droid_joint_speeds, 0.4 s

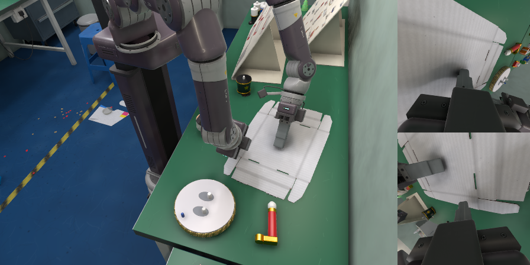R joints 27 64 9 101 -124 -39 102, 385 -225 39, -1 59 -81, -5 -81 -59, 0. L joints -26 82 -1 72 -102 -35 136, 482 -159 16, -1 -61 -79, -1 -79 61, 0. Torso joints 782. Base. Camera 602 -740 661, -40 58 -71, 87 48 -11

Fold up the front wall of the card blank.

[-0.22, -0.06, 0.34, 0.20, 0.77, 0.12, -0.64, 1.00, 0.00, 0.00, 0.00, 0.00, 0.00, 0.00, 0.00, 1.00, 0.000, 0.000, 0.000, 0.000]
